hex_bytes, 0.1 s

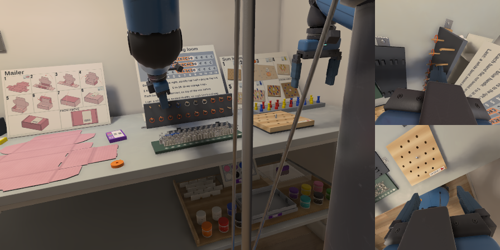R 374 87 649, 1 99 14, 100 0 -2, 94. L -105 155 828, 4 89 45, -31 -42 86, 0. Base. Camera 250, -2 28 96, 100 8 0

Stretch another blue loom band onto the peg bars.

8008008008008008000008008057FB800800800F77800800800
